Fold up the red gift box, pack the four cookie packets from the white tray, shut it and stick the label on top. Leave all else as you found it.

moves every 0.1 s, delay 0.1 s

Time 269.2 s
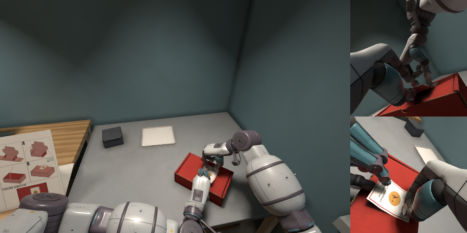C534 R542664383499600500419499558007t521540653i524579655m509554593e601642270 L533658362525555580490584446007t522462653i523423655m509445593e404624306 E505534

Rt501511497i502488497 L494501484e494501495
Ri501491498m500500496 L495502489
Rt500502499i500497499m500500496
Rt500498501i500502501m500500496
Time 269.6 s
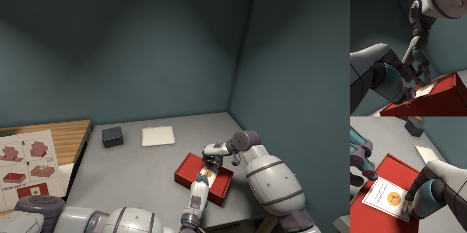C534 R542665383500600500419500558000t522550651i525568652m509553589e601642270 L531659356525555580490584446006t522461654i523423655m509445593e402624304 E505534

Rt499490503i498508503m500501506
hold
Rt499492501i498508502 L495499507498502501500
Rt500497500i499507501 L485497521496507503500
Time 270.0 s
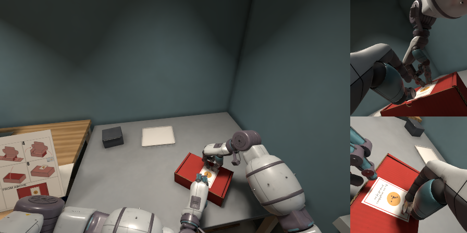C534 R542664383500600500419500558000t521543653i524572654m509554592e601642270 L531658357525555580490584446006t522461654i523423655m509445593e402624304 E505534

Ri499507501 L476494534494510505500e463462512
L472494538493512505500e460455513
Ri499505501 L473494538493512505500e463454510
L474493537493512505500e466455507
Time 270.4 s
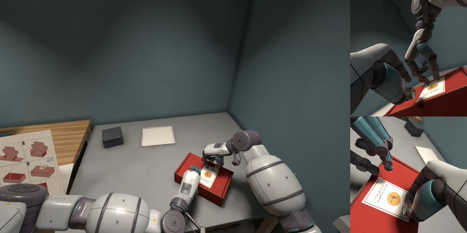C534 R542664383500600500419500558005t521540653i524576654m509555593e601642270 L523657367531561573479579442006t522461654i523423655m509445593e390612307 E505534

Ri499505502 L476496534493511505500e472461505
L479505528494510504500e479472502
L486512520496507503500
L493514510
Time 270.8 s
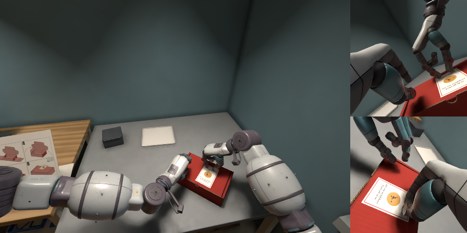C534 R542664383500600500419499559006t521540653i523578656m509555593e601642270 L514657380536569562465572440006t522461654i523423655m509445593e379597310 E505534

R501504499i500502500 L499515503
R502505498 L500513500
R503505500 L500509500
R504505504 L500506500
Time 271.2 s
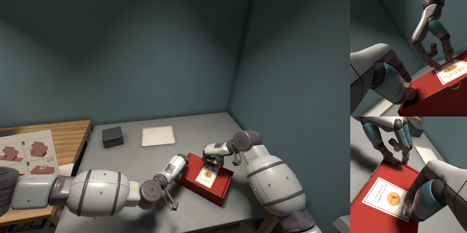C534 R542664383499600500419499559007t521540653i523579655m509555593e602642270 L512662382537571560462571440004t522459653i523423655m509445593e379598309 E505534

R503505502i500499500 Lt499504501
R499505496 Lt499507501
R493505487i499499500 Lt499508501
R487506479i500498500e496510485 Lt499509502
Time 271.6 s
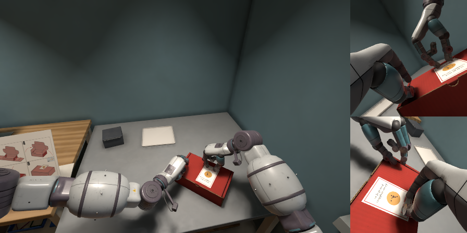C534 R543664383499600501419499558007t521540653i523579655m509555593e602642270 L512663382537571560462571440001t522455652i523423655m509445593e379598309 E505534

R484506475 Lt499510502
R483505474i500499499 Lt499511502
R484506475
R485505477499500499500 Lt499512503
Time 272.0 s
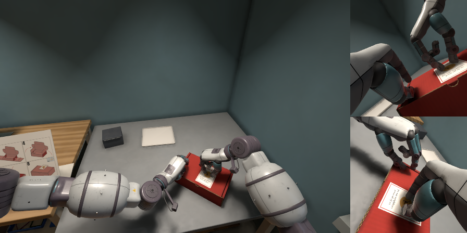C534 R537664374499600501419499559006t521540653i524576655m509555593e601646264 L512663382537571560462571440002t521456652i523423655m509445593e379598309 E505534

R487505480i500501501 Lt499512503
R488504484 Lt500513503
R492504489 Lt500513503
Lt500514503
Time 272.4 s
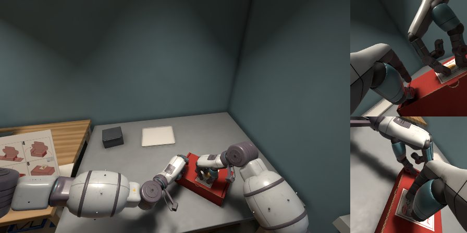C534 R532665366500600501419499559005t521540653i524575655m509555593e601648258 L512662382537571560462571440003t521458652i523423655m509445593e379598309 E505534

Ri499502501
Ri499503501 Lt499514503
Lt499515503
R499502500 L500503501t499517503i500498500
R499492500 L500493501t499522502i499495500e499493503
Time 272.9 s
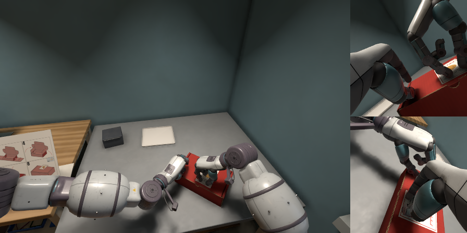C534 R531665365499600501419499559005t521540653i524575655m509555593e601648258 L512662383537570560463571440004t522458653i523423655m509445593e378598309 E505534

R500479500i499503500 L500481500t499527501i499492500e495486505
R506466498500502499500i500501500 L495469498498499501500t500529500i499490500e490479503
R514465494500504500500i500499499 L489465495497497501500t501515499i499489500e485476500
R526465489500507500500 L479463491495495502500t501500499i499489500e480472496
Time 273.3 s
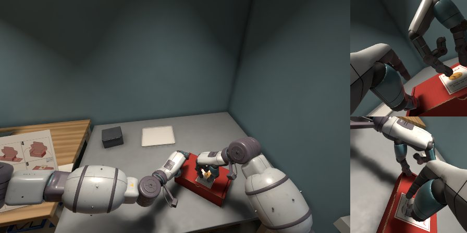C534 R533655363500600500420500560006t521540653i523578655m509555593e602647259 L511653381536572559463570439036t521486654i522414655m509445593e376593309 E505534

R535469485499510500500i500499500 L472467486493493503500t500495499i499490499e477470493
R539471484499511500500e519495486 L468467486493492504500e475468491
R540471484499511500500e519495486 L467467486492492504500t500497500i500497500e476468490
R540471484499512500500 L466468486492492504500e476469488
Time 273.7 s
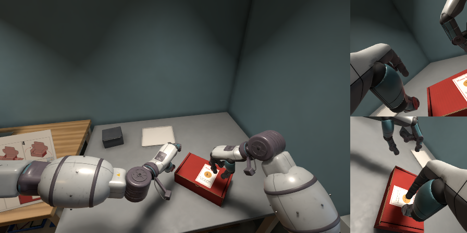C534 R547642359500600501429499570006t521540653i523577655m509555593e609644256 L499640377528578556466563430039t521484653i521402654m509445593e367582307 E505534

R538472485500511499500 L466467486492491504500t500499500e477469487
R524482490500507499500 L466466486492491504500e479469486
R510494496 L468469486492492504500e481471486
L479481491494495503500
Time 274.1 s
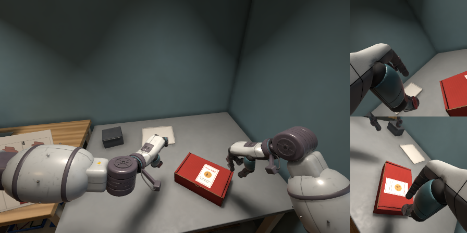C534 R559633354500600501438499579006t521540653i523577655m509555593e616642252 L485626371518585550473553420038t522482653i522402655m509445593e358569302 E505534

hold
R500501501499500500500
hold
hold
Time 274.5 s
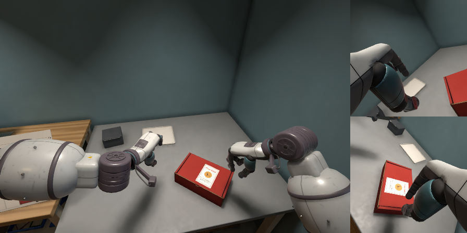C534 R559633354500600500438500579006t521540653i523577655m509555593e616642251 L482623368515587547474550417038t522482653i522402655m509445593e355564299 E505534

hold
R499501499
L499500500
hold
